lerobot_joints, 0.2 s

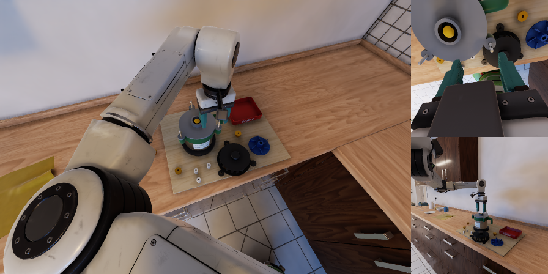R joints -60 77 87 96 -78 -94 -38, 795 77 205, 0 0 -100, 4 -100 0, 62. Torso joints 589. Base. Head -14 59. Camera 508 178 600, 50 -13 -86, -25 -97 0
{"j1.pos": -59.6, "j2.pos": 77.0, "j3.pos": 87.3, "j4.pos": 96.2, "j5.pos": -77.6, "j6.pos": -94.1, "j7.pos": -38.3, "grip.pos": 66, "t1.pos": 588.7, "forward.pos": 0.0, "left.pos": 0.0, "turn_left.pos": 0.0, "pan.pos": -14.3, "tilt.pos": 58.8}

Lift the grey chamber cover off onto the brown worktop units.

{"j1.pos": -58.3, "j2.pos": 77.9, "j3.pos": 87.1, "j4.pos": 85.7, "j5.pos": -77.7, "j6.pos": -91.9, "j7.pos": -29.3, "grip.pos": 66, "t1.pos": 589.2, "forward.pos": 0.0, "left.pos": 0.0, "turn_left.pos": 0.0, "pan.pos": -14.2, "tilt.pos": 58.7}
